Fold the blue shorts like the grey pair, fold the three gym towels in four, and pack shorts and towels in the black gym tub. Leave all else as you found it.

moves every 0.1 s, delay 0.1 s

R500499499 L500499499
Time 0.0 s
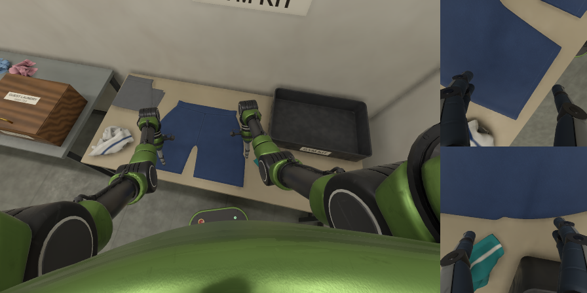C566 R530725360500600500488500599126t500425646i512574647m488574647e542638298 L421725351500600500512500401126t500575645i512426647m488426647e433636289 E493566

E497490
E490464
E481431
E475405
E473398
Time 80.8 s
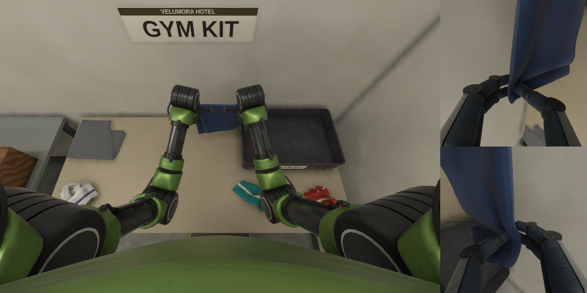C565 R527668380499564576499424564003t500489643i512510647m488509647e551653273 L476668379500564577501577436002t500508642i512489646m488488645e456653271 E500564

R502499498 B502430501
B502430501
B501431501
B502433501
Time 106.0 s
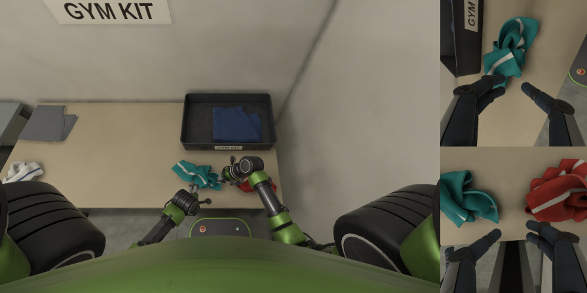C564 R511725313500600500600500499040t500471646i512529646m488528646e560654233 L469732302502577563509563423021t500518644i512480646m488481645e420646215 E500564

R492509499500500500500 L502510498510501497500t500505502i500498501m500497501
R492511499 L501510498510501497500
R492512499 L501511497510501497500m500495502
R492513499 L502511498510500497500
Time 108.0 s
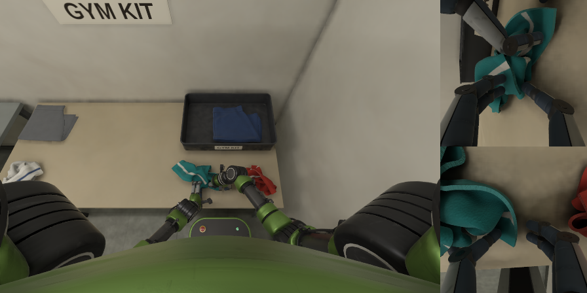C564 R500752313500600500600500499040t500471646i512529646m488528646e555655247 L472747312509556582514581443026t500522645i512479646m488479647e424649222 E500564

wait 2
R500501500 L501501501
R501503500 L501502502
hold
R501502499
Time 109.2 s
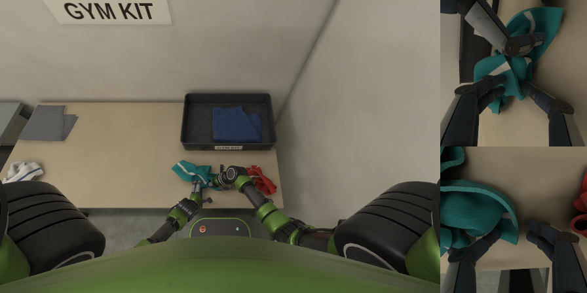C564 R500752313499600500600501499040t500471645i512528646m488528646e554655247 L472748313508556582514581443025t500521645i512480646m488479647e425649222 E500564

Rt500505500i500496500m500495500 Lt500496500i500504500m500505500
Rt500505500i500496500m500496500 Lt500496500i500504500m500505500
Rt500505500i500496500m500496500 Lt500496500i500504500m500505500
Rt500505500i500496500m500495500 Lt500496500i500504500m500506499
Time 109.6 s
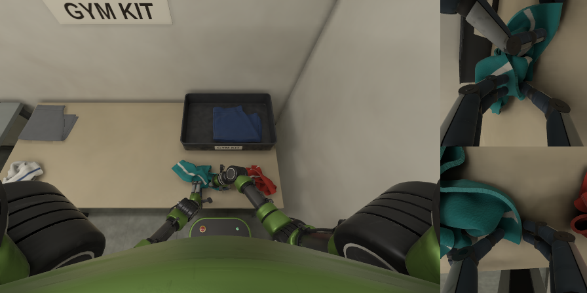C564 R500752313499600500600501499030t500476645i512524646m488522646e554655247 L472748313508556582514581443016t500517645i512484646m488485647e425649222 E500564

Rt500505500i500496500 Lt500496500i500504500m500506499
Rt500504500i500496500m500496500 Lt500496500i500504500m500505500
Rt500504500i500496500m500495500 Lt500496500i500505500m500504500
Rt500504500i500496500 Lt500495500i500505500m500505500
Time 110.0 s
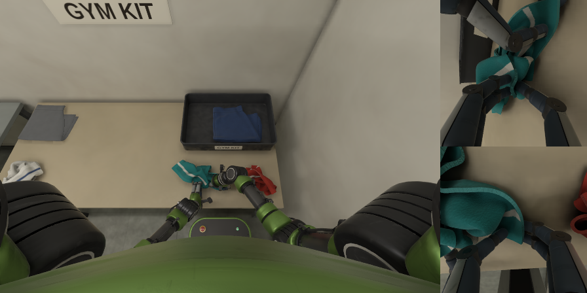C564 R500752313499600500600501499019t500482645i512519646m488518646e554655247 L472748313508556582514581443006t500513645i512488646m488491646e425649222 E500564

Rt500504500i500496500m500495500 Lt500495500i500505500m500506500
Rt500504500i500496500m500495500 Lt500494499i500506499m500506499
Rt500504500i500496500m500495500 Lt500498499i500507499m500508499
Rt500504500i500496500m500495500 Li500508499
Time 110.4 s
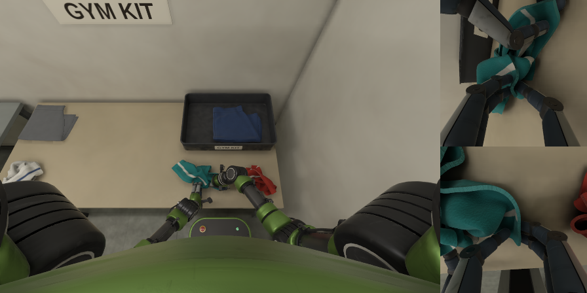C564 R500752313499600500600501499009t500487645i512514646m488512646e554655247 L472748313508556582514581443002t500511647i512491648m488493648e425649222 E500564

Rt500504500i500496500m500495500 Li500508499m500504499
Rt500504500i500496500m500495500 Lt500490496i500507497m500508496
Rt500504500i500496500m500495500 Lt500478489i500515491m500517491
Rt500505500i500495500m500494499 Lt500468481i500523486m500525485
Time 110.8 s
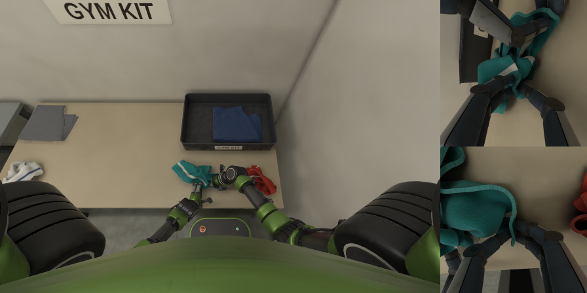C564 R500752313499600500600501499001t500490645i512510646m488507647e554655247 L472748313508556582514581443002t500513647i512494648m488495648e425649222 E500564

Rt500500499i500495500m500493499 Lt500465478i500526484m500528483
Ri500494500m500496499
Rt500500499i500493499m500497498 Lm500527484
Ri500493499 Lt500467479
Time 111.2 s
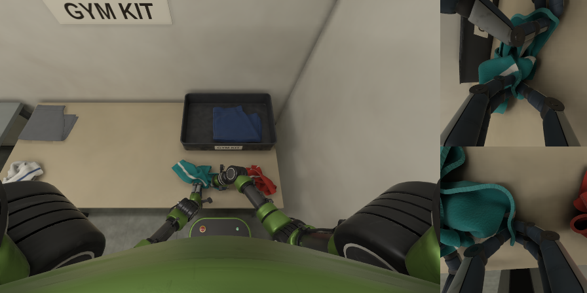C564 R500752313499600500600501499000t500490646i512508647m488506648e554655247 L472748313508556582514581443000t500511646i512495647m488496647e425649222 E500564

Rt500512495i500491495m500488495
Rt500523488i500482490m500479490
Rt500531480i500476484m500473485
hold
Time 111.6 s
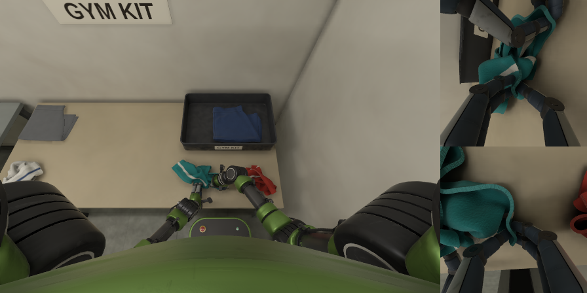C564 R500752313499600500600501499000t500490645i512504647m488503647e554655247 L472748313508556582514581443000t500511646i512495647m488496647e425649222 E500564

Rt500528482i500477486m500477486
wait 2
R501496499501499500500 L499495500
R501491499502497500500 L498490500
R502484500503494500500 L496484500
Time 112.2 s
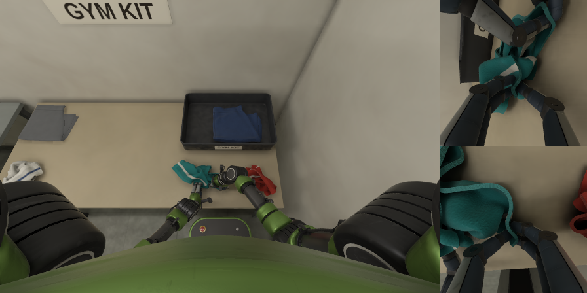C564 R500752313500600500600500500000t500492644i512503646m488501646e554655247 L472747313508556582514581443000t500511646i512495647m488496647e425649222 E500564

R502479500504493499500 L495479500
R503475500506491499500 L493475500
R503472500507489499500 L493472500
R503470502509487499500i500478487 L491471501501501501500
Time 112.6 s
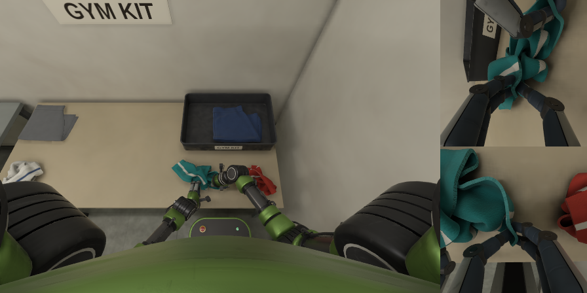C564 R500746313500600505600499507000t500492644i512503646m488500646e557655243 L470741313509556582514581443000t500511646i512495647m488496647e424647218 E500564

R504470502510486498500 L490471503
R504470504511484497500 L489472505501502502500
R504470505511483496500 L489472507500502503500
R504471507512483497500 L488473508500502503500
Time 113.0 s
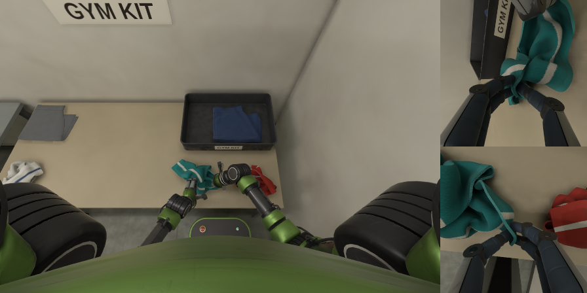C564 R502735315501598518597495525000t500492644i512503645m488500646e560654238 L466730315509556582512581443000t500511646i512495647m488496647e424645211 E500564

R504473508512483497500 L488474509500502503500
R504475509512483497500 L488476510501502503500
R504475510512483496500 L488477511501502503500
R505476511512483496500 L488477512500502503500
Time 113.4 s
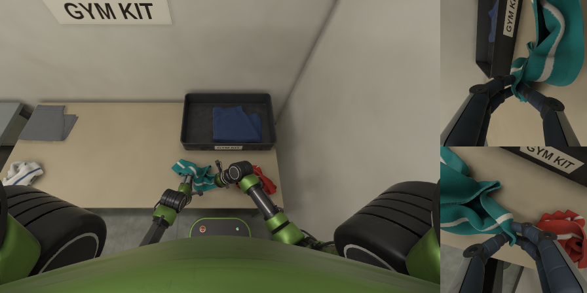C564 R503725318499595531589486543000t500492644i512503645m488500645e561654235 L462721318509556582508582443000t500511646i512495647m488496647e428644207 E500564

R505476512513483497500 L489477513500502503500
R504476512513483497500 L489477513500502503500
R504475512513483497500 L489477513500502503500
R504474511512483496500 L489475513500502503500
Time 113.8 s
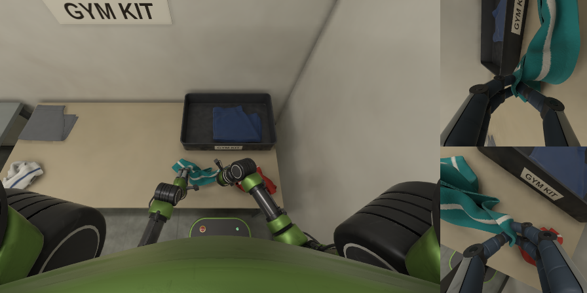C564 R504717322495589545578475557000t500493643i512502645m488500645e562653233 L458714322510557582503582443000t500511646i512495647m488496647e434644206 E500564

R505473511512483495500 L489474513501502503500
R504471511512484494500 L489473512502502502500
R504470511513485492500 L489472512502502500500
R504470511513486491500 L489471512502503498500
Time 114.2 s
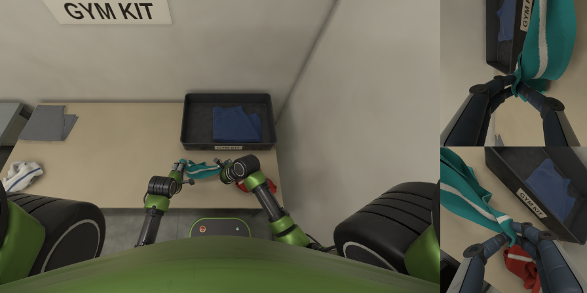C564 R506707327490582556564462567000t500493643i512502645m488500645e563653231 L454705327510556582500582443000t500511646i512495647m488497647e438645207 E500564

R504470511514486490500 L489470512502503498500
R504469512513486491500 L490470512502503498500
R504468512513486490500 L490470512502503498500
R505468512513487490500 L490469513502504498500
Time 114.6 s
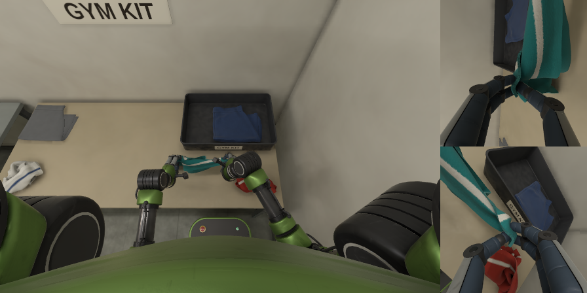C564 R507697331488574566547445569000t500493643i512502645m488500645e563653231 L451695331515554583500584445000t500511646i512495647m488496647e444646208 E500564

R504467513514487490500 L489469513502504498500
R505467513514486491500 L489468514502503498500
R505467513513486491500 L490468513502503498500
R505468512513487491500 L491468513502503498500
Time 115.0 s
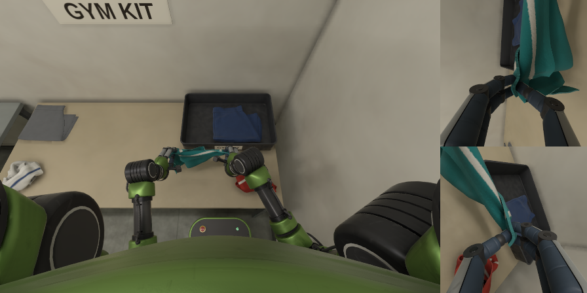C564 R508687335486565574531432566000t500493643i512502645m488500645e563653231 L448685335519552583499585447000t500511646i512495647m488496647e448648213 E500564

R504469512512488491500 L491470512502503498500
R504472511511489491500 L492473512502503498500
R504474510510490492500 L493475510
R504478508509491493500 L493478509502502499500
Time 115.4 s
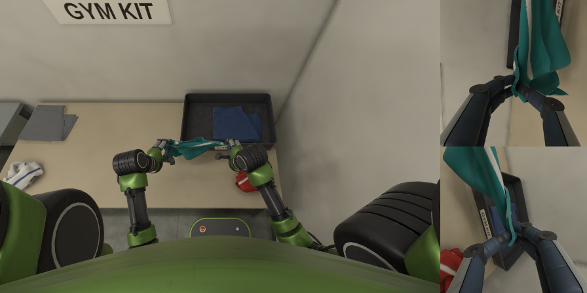C564 R510675340480555581512419558000t500493643i512502645m488500645e562653232 L445674340524550583500586449000t500511646i512495647m488496647e450650220 E500564

R503482507508493495500 L494482507
R503486505506494496500 L495486505
R503489504504496497500 L496489503501501500500
L497493502
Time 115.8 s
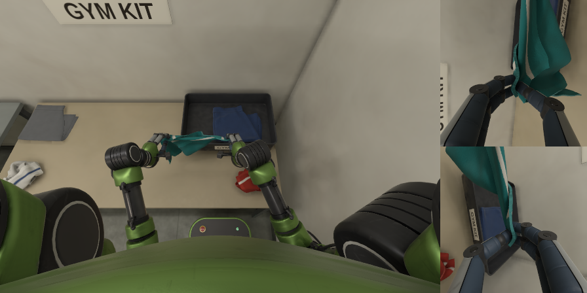C564 R510669343476550583503415552000t500493643i512502645m488500645e562653233 L443669343526549583500586450000t500511646i512495647m488496647e450652225 E500564

R502497500
R502499499501500499500
hold
hold
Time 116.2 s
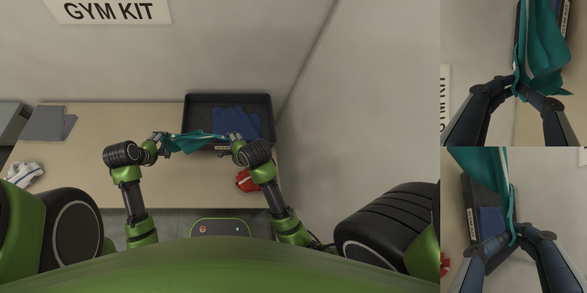C564 R510667343475549584500414550000t500493643i512502645m488500645e561653233 L443667343527548584499587450000t500511646i512495647m488496647e449652227 E500564

hold
hold
hold
hold
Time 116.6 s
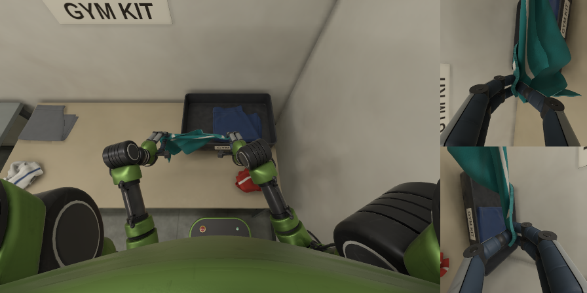C564 R510667343475548584500413550000t500493643i512502645m488500645e562653233 L443667344527548584499587450000t500511646i512495647m488496647e449652227 E500564

hold
hold
hold
hold
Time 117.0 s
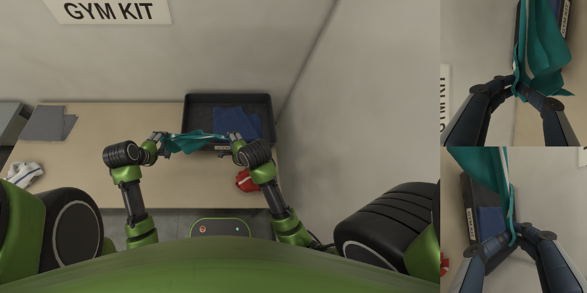C564 R510667343475548584500413550000t500493643i512502645m488500645e562653233 L443667343527548584499587450000t500511646i512495647m488496647e449652227 E500564

hold
hold
hold
hold
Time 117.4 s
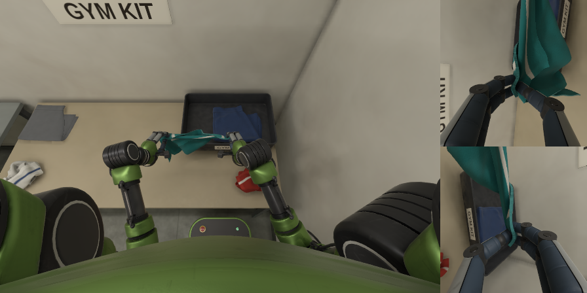C564 R510667343475548584500413550000t500493643i512502645m488500645e562653233 L443667344527548584499587450000t500511646i512495647m488496647e449652227 E500564

hold
hold
hold
hold
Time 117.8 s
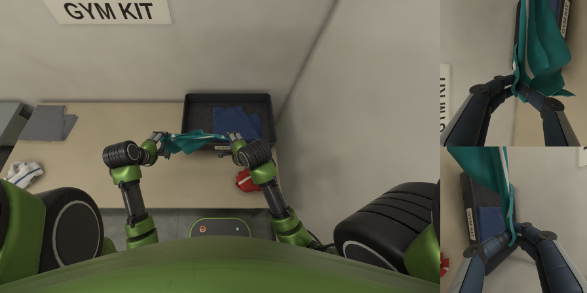C564 R510667343475548584500413550000t500493643i512502645m488500645e562653233 L443667344527548584499587450000t500511646i512495647m488496647e449652227 E500564

Lt500469481i500523487m500525485
Lt500474486i500519490m500521489
Lt500480490i500514493m500516492
Lt500484493i500511495m500512494
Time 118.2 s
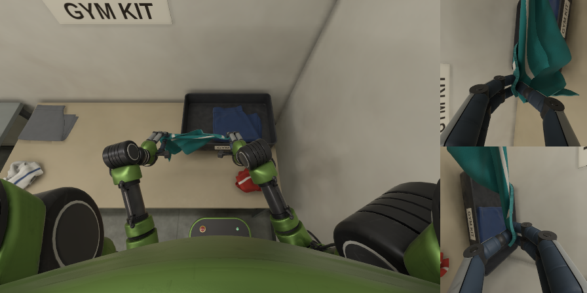C564 R510667343475548584500413550000t500493643i512502645m488500645e562653233 L443667344527548584499587450000t500511646i512495647m488496647e449652227 E500564

Lt500487495i500509496m500510495
Lt500488496i500507497m500509496
Lt500490496i500506497m500508496
Lt500491497m500507497
Li500506498
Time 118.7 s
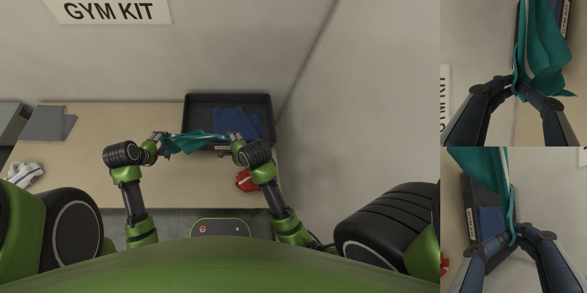C564 R510667343475548584500413550000t500493643i512502645m488500645e562653233 L443667343527548584499587450000t500511646i512494647m488496648e449652227 E500564

Lt500492497i500505498m500507497
hold
Lm500506497
Lt500493497
hold
Li500505498
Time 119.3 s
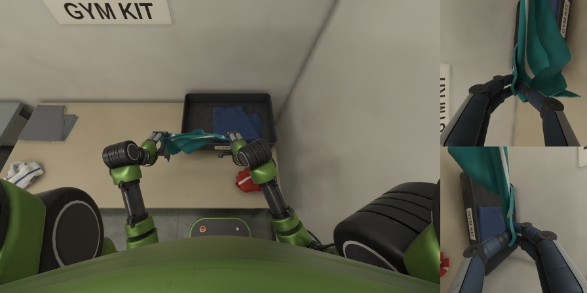C564 R510667343475548584500413550000t500493643i512502645m488500645e562653233 L443667343527548584499587450000t500511647i512494648m488495648e450652227 E500564

hold
Lm500506498
hold
hold
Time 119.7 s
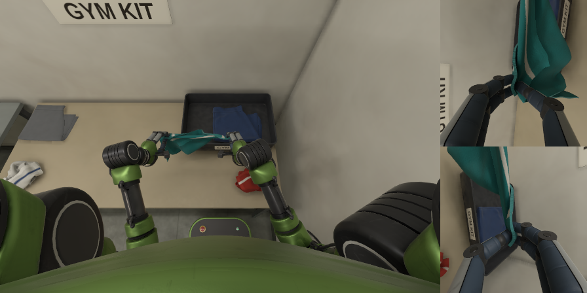C564 R510667343475548584500413550000t500493643i512502645m488500645e562653233 L443667343527548584499587450000t500511646i512494648m488495648e450652227 E500564

L498500499t500494498
L497500499
L496500499500499499500
L495499499
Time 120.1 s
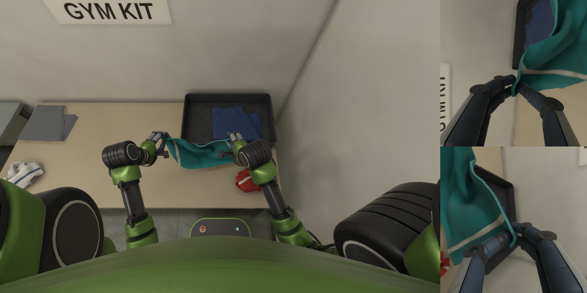C564 R511667343475549584500414550000t500493643i512502645m488500645e562653233 L442667344526548584499587450000t500510646i512495647m488496648e450652227 E500564

L495499499
L496499499
L496500499
hold
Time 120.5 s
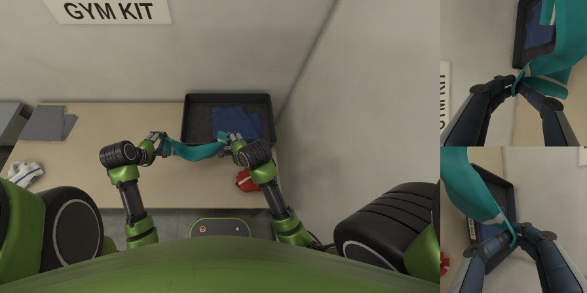C564 R511667343475549584500414550000t500493643i512502645m488500645e562653233 L441667344526548584500587450000t500510646i512495647m488496648e450652227 E500564

R500499499
hold
hold
hold
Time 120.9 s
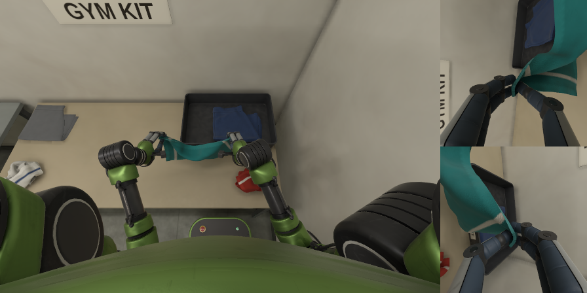C564 R511667343475549584500414550000t500493643i512502645m488500645e562653233 L440667344526548584500587450000t500510646i512495647m488496648e450652228 E500564

hold
hold
hold
hold
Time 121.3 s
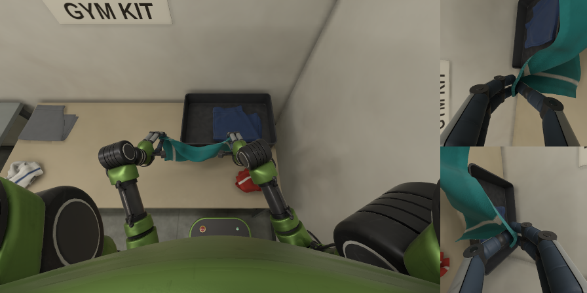C564 R511667343475549584500414550000t500493643i512502645m488500645e562653233 L440667344526548584500587450000t500510646i512495647m488496648e450652228 E500564

hold
hold
hold
hold
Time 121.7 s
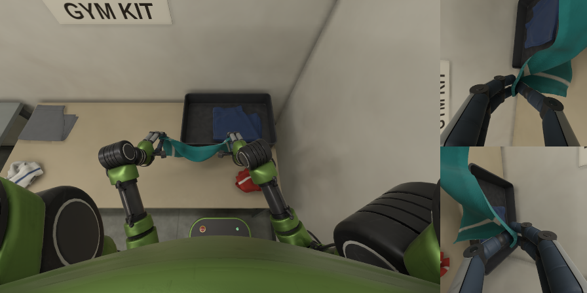C564 R511667343475549584500414550000t500493643i512502645m488500645e562653233 L440667344526548584500587450000t500510646i512495647m488496648e450652228 E500564

hold
hold
hold
hold
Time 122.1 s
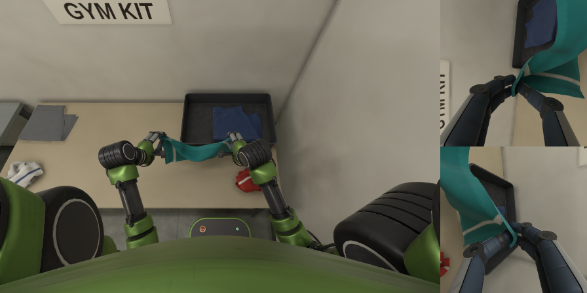C564 R511667343475549584500414550000t500493643i512502645m488500645e562653233 L440667344526548584500587450000t500510646i512495647m488496648e450652228 E500564

hold
hold
hold
hold
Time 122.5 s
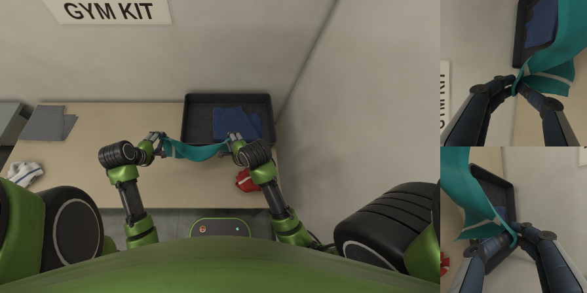C564 R511667343475549584500414550000t500493643i512502645m488500645e562653233 L440667344526548584500587450000t500510646i512495647m488496648e450652228 E500564

hold
hold
hold
hold
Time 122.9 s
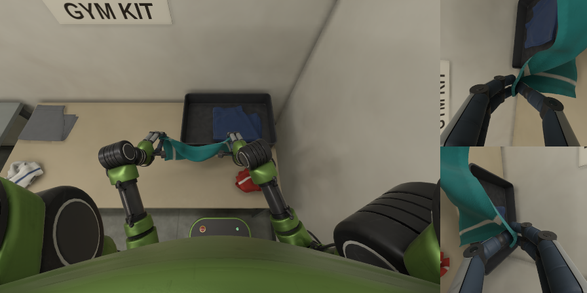C564 R511667343475549584500414550000t500493643i512502645m488500645e562653233 L440667344526548584500587450000t500510646i512495647m488496648e450652228 E500564

hold
hold
hold
hold
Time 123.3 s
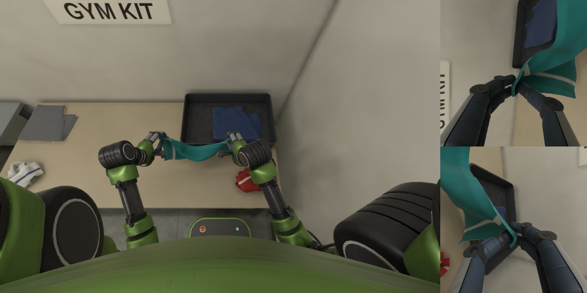C564 R511667343475549584500414550000t500493643i512502645m488500645e562653233 L440667344526548584500587450000t500510646i512495647m488496648e450652228 E500564

hold
hold
hold
hold
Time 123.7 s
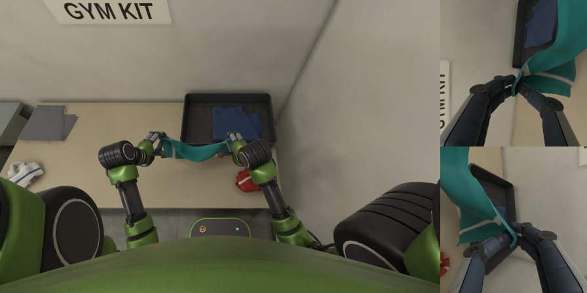C564 R511667343475549584500414550000t500493643i512502645m488500645e562653233 L440667344526548584500587450000t500510646i512495647m488496648e450652228 E500564

hold
hold
hold
hold
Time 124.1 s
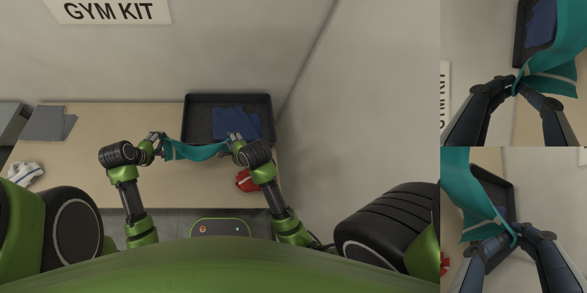C564 R511667343475549584500414550000t500493643i512502645m488500645e562653233 L440667344526548584500587450000t500510646i512495647m488496648e450652228 E500564

hold
hold
hold
hold
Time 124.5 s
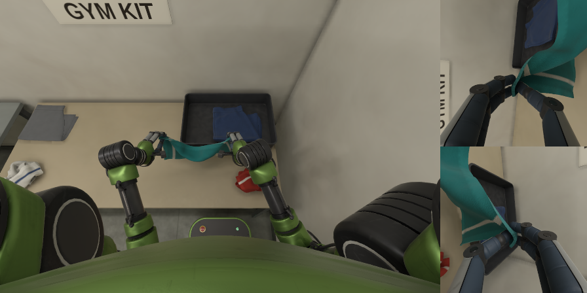C564 R511667343475549584500414550000t500493643i512502645m488500645e562653233 L440667344526548584500587450000t500510646i512495647m488496648e450652228 E500564

hold
hold
hold
hold
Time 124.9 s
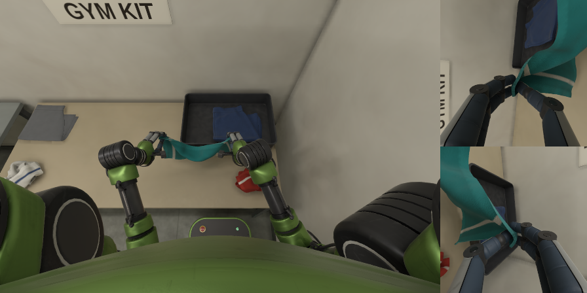C564 R511667343475549584500414550000t500493643i512502645m488500645e562653233 L440667344526548584500587450000t500510646i512495647m488496648e450652228 E500564

hold
hold
hold
hold
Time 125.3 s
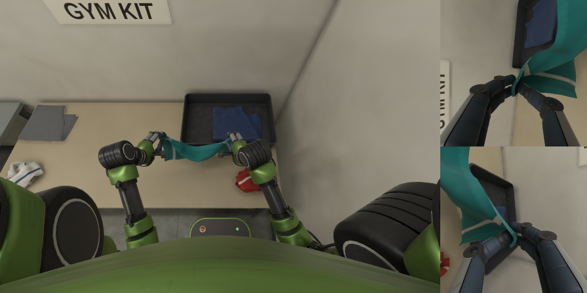C564 R511667343475549584500414550000t500493643i512502645m488500645e562653233 L440667344526548584500587450000t500510646i512495647m488496648e450652228 E500564

Lt500487495i500509496m500511495
Lt500477488i500517491m500519490
Lt500468479i500524485m500527483
Li500524485m500527483
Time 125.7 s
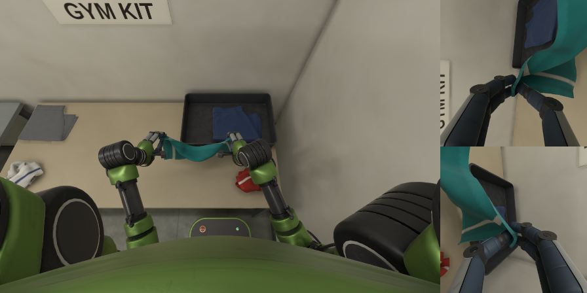C564 R511667343475549584500414550000t500493643i512502645m488500645e562653233 L440667344526548584500587450000t500510646i512495647m488496648e450652228 E500564

Lm500527484
hold
L500499498
R504500497 L501499497
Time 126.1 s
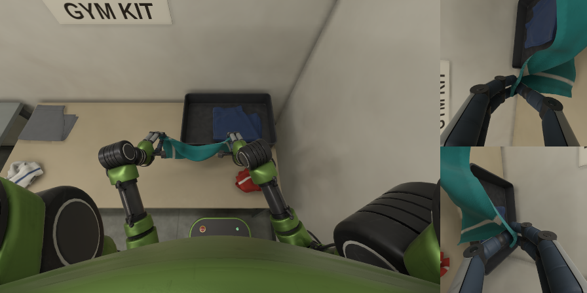C564 R511667343475549584500414550000t500493643i512502645m488500645e562653233 L440667344526548584500587450000t500508645i512497646m488497647e450652228 E500564

R508500495500499501500 L502500495500501500500
R516500492 L504501493
R521500490501499501500 L506501490
R527501488501498501500 L507501488500502499500
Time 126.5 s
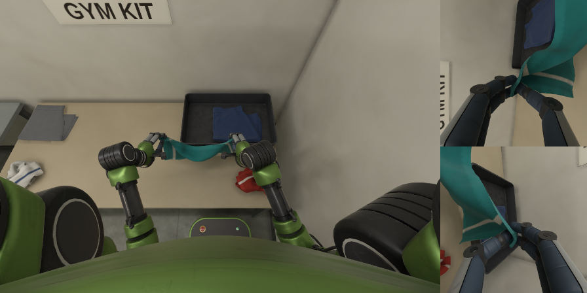C564 R514667342474549583501414550000t500493643i512502645m488500645e562653230 L441667342527548584500587450000t500508645i512497646m488497647e451652227 E500564

R529502486 L507501486501502499500
R531501486501498501500 L507501486501502499500
R531501486 L508501486501502499500
R531501486502498501500 L508501486501502499500
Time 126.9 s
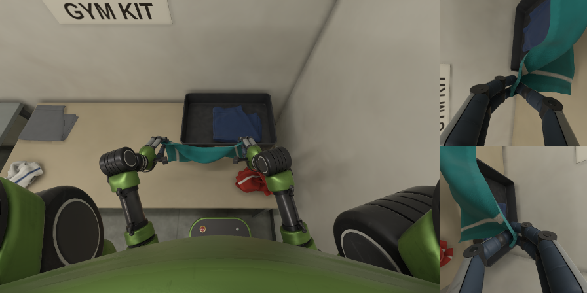C564 R522668338472548583501413550000t500493643i512502645m488500645e562651222 L442668339529547583500587451000t500508645i512497646m488497647e452651222 E500564

R531502486 L508502486501502499500
R531502487 L507502487501502499500
R532502487501499500500 L507501487
R532502486501498501500 L507501488501502499500
